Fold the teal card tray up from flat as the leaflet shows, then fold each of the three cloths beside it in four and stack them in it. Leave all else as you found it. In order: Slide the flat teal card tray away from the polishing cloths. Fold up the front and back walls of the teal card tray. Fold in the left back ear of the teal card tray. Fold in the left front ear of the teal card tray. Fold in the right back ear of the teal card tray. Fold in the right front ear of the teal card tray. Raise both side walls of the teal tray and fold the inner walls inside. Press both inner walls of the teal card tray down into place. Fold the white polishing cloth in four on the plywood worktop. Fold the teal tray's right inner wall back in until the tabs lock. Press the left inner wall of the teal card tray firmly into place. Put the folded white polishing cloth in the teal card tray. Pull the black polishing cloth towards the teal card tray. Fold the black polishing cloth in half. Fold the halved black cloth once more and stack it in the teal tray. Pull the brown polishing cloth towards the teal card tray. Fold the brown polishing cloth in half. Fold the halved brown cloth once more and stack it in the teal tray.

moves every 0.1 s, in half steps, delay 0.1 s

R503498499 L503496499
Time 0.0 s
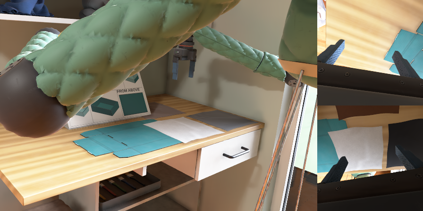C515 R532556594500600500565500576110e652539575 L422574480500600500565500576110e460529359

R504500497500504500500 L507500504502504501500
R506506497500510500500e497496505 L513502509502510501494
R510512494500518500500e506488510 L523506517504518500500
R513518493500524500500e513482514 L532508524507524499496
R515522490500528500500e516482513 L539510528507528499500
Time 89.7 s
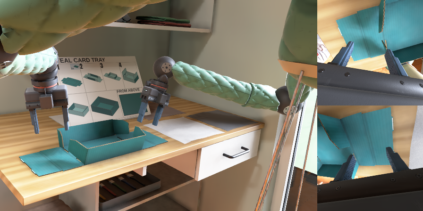C515 R497592529477595479570531564070e634562546 L428582466507599514595489530072e451504337

R510508507510500490500 L477516479489468499500e498504512
R511512508512500486500 L479524480489468499500
R510516507512500486500 L483532482491468500500
R510522507514500487500 L488542484491470500500
R511524506514500487500 L494546490493472501500
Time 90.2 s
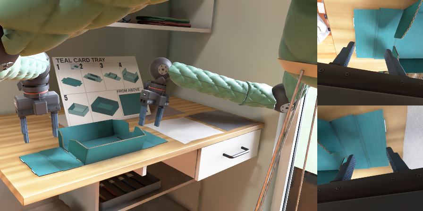C515 R498595531487598488573518566070e630561548 L422588461505600507582492557069e451505338

R509526505510500490500 L498552495496482500500
R505528503507500492500 L503552499
R504524500 L503540499
R503518499501500498500 L503530499
L502512501
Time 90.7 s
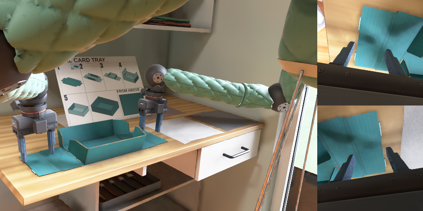C515 R500602532496600496574506567070e628560547 L420602459505600504574494567069e453511341

R503500499
hold
L503496499
hold
R500502500 L504502502
R499506497502500501500 L503506504
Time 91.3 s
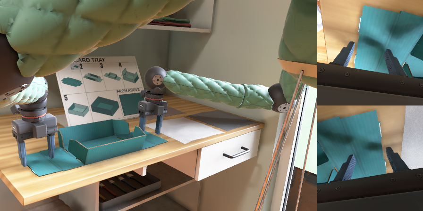C515 R500604532496600496574506567070e627561547 L420604459505600504574494567069e454512341

R499506497 L505506503
R499504497 L505502503
R499502497 L505500503
R498500495 L507498504
R498498495 L507498504
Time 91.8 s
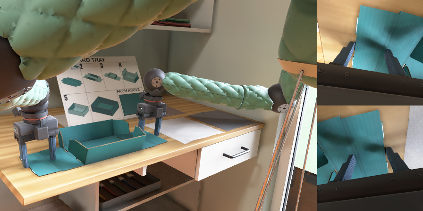C515 R499605531496600497574506567071e627561546 L421605460505600504574494567069e454513342

R497496496499500502500 L507496504
R499494497498500504500 L507494504503500499500
R499492497495500504500 L505490503504500497500
R499488497494500506500 L505486503506500494500
R499482497493500510500 L507484504508500493500
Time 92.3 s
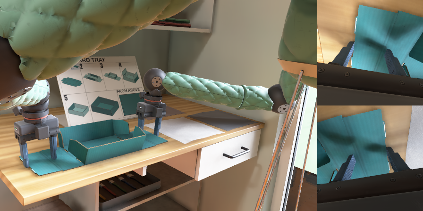C515 R498605531494600495574508567072e627561546 L421605461506600505573492567070e454513342

R501478498490500510500 L507480504509500491500
R499476497490500510500 L507476504510500490500
R499476497492500511500 L507476504510500490500
R500476496493500510500 L507478504509500491500
R498478495491500509500 L509476505507500490500
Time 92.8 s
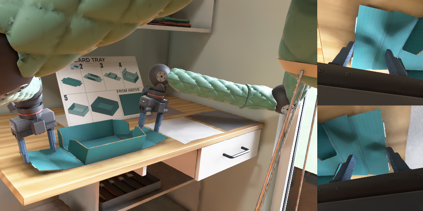C515 R498600531486598488573518566072e631562546 L422600461513598513572482567070e454511339

R497478496492500507500e497498505 L509476505507500492500
R497480496493500508500 L509480505506500494500e494496506
R497484496 L509484505506500494500
R500488496 L509488505
R499490497498500504500 L507492504
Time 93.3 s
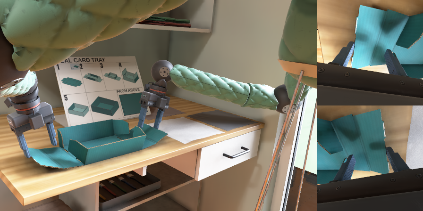C515 R498596530482597484572524565072e633561547 L422595461518597517571475566070e454509337

R499494497 L507494504
hold
hold
hold
R501492498495500504494 L505492503504502497496
R501488498492500507488 L505488503506502494500
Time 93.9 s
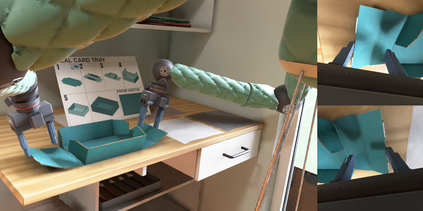C515 R497595530481597484571525565072e633561547 L422595461518597517571475566070e454509336

R501482498491500509500 L505482503509500491500
R499478497492500511493 L507478504511500488488
R498476499491500513500 L506474501511500488500
R497476496489500512495 L507474504510500490495
R498476495491500509500 L509476505509500491500
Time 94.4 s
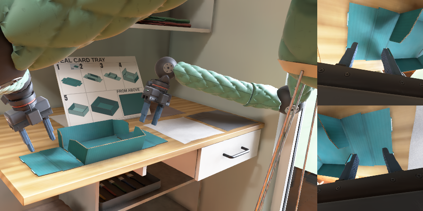C515 R497591530473594477569535563055e636562546 L423591462526593524569464563055e454508334

R497476496493500508495 L508476507507500492495
R495480493 L510478507
R495482493499500502495 L511480508501500498495
R493482492 L511482508
R493482492 L511482508
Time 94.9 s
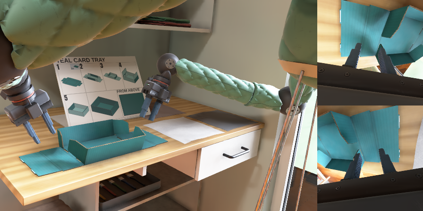C515 R495586528469591472567542561040e636563546 L425586464531591528567458561040e454507333

R492484489 L513484509
R491486488 L515486510
R492490489 L513488509
R497492494 L510490507
L507494504
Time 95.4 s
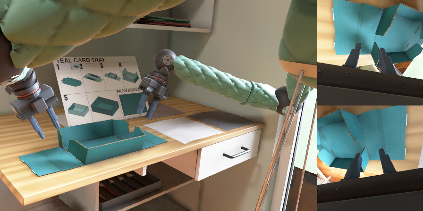C515 R492583525469591472567542561040e633563545 L427583466531591528567458561040e454507334

hold
hold
hold
R514502499502500496503 L502502488497500505503
R528508499506500494509 L501506473493500508508
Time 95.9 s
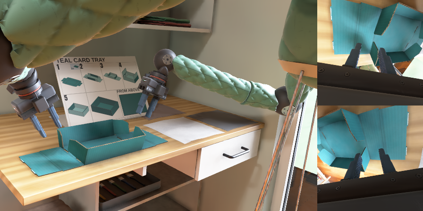C515 R492583525469591472567542561040e632563545 L428583466531591528567458561040e454507334

R543516496510500490500 L502514458490500510500
R552524496512500486507 L503520449488500514508
R558534493516500484500 L505532444483500518500
R556542489518500480508 L509540446482500520508
R546548486518500480500 L515548456482500520500
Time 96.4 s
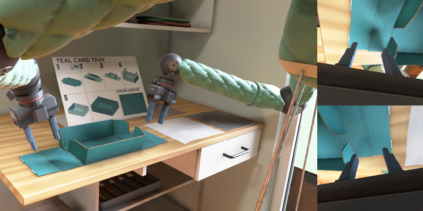C515 R504589523480596483571526565063e638562546 L428589454519597518571474565063e455504328

R537552482518500480506 L520552463482500520506
R526550482515500485500 L519550478485500515500
R514546487511500488500 L515546485489500512500
R508534493507500492500 L510534494493500508500e498516520
R504524497 L507524499495500504500
